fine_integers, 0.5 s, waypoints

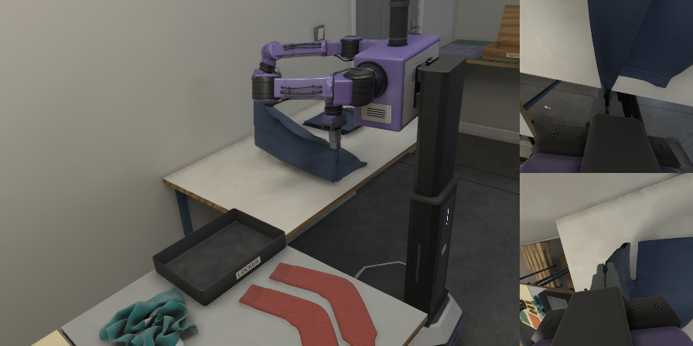R 671 30 274, 25 34 -90, -8 -92 -37, 6. L 247 88 157, -9 11 -99, -14 -99 -9, 11. Base. Camera -568 1488 900, 58 -67 -46, -78 -61 -10
67077,2966,27433,-27459,1796,-3334,603,24744,8772,15712,-30307,2041,1527,1093,0,0,0

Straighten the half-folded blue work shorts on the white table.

65206,-12251,13738,-25735,1666,-2937,339,23431,-849,8713,-28616,1883,1118,665,-1,0,-1
